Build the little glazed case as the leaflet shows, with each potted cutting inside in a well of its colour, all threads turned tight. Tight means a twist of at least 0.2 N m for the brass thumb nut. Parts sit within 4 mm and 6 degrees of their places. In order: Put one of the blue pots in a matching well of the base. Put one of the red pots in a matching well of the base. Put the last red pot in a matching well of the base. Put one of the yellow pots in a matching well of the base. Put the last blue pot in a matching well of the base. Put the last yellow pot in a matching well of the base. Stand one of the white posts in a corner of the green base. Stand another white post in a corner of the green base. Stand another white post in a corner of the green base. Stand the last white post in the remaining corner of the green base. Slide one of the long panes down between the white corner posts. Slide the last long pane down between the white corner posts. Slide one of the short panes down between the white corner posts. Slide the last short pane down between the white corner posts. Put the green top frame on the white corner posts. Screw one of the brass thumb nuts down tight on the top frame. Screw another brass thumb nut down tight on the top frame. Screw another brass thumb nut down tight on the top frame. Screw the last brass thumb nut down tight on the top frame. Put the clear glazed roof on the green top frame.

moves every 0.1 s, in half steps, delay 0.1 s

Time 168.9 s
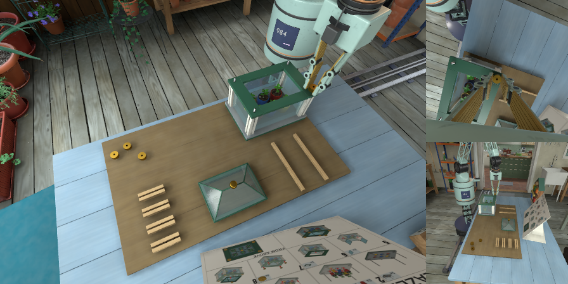C559 R576625373500600500544500410024e585438430

R500498500500584500500
R500498498500584500500
R500498498500584498500
R500498498500586500500
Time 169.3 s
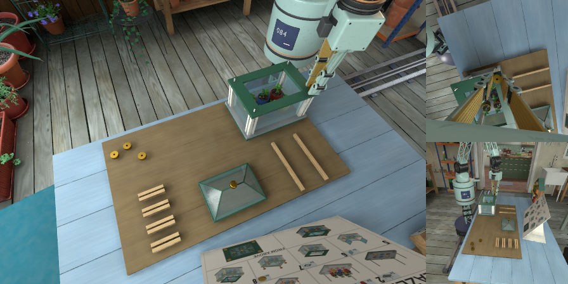C559 R576625373500600500483500401024e586438430

R500498498500586500500
R500498498498584500500
R500498498498582500500
R501498496500584500500
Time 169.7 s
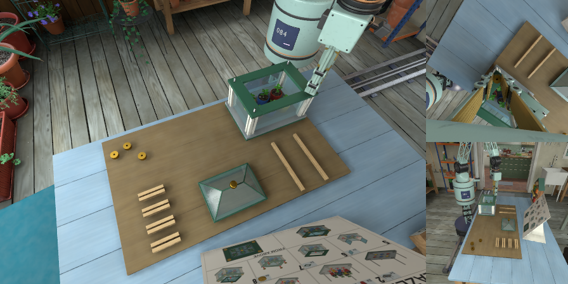C559 R576625373500600500429500430024e586437430

R501498496500584500500
R501498496498584500500
R499498496498584500510
R499498496498542500500
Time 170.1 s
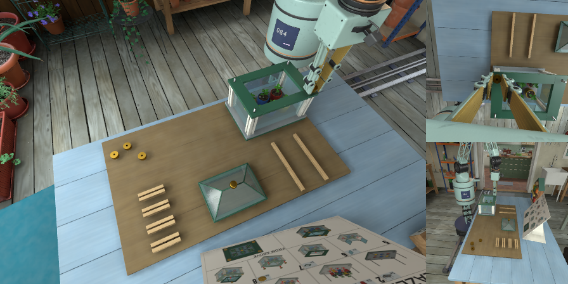C559 R576625373500600500401500484024e586438429

R499498496498476500500
R500500502500430500500
R500502500500416500500
R500500500500416500500
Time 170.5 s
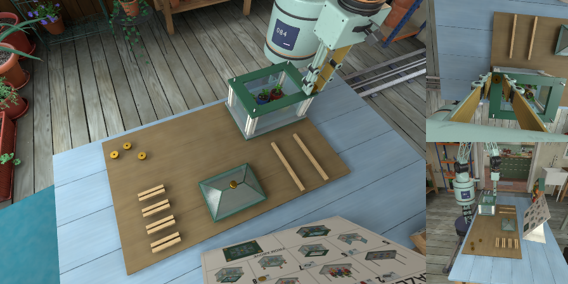C559 R576625373500600500413500451034e586438430

R500500500500416500500
R502500500500416500500
R500500500500416500500
R500500500500418500500
